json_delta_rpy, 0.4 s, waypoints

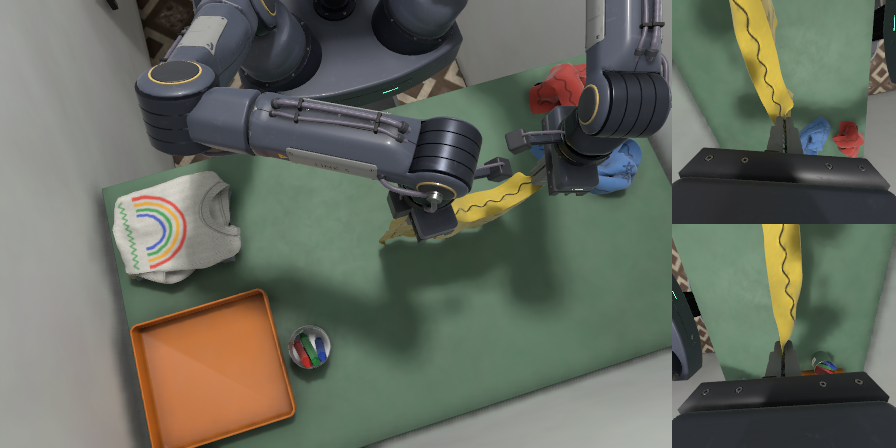R 495 -32 275, 0 0 -100, 100 0 0, 2. L 492 173 275, -1 0 -100, -96 29 1, 2. Base. Camera 653 -196 984, -24 7 -97, 29 96 0

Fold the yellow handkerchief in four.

{"right": {"position": {"x": 36.5, "y": 0.0, "z": -42.6}, "grip": 0.03}, "left": {"position": {"x": 36.6, "y": 0.1, "z": -42.6}, "rotation": {"roll": 0.1, "pitch": -0.1, "yaw": -3.8}, "grip": 0.03}}
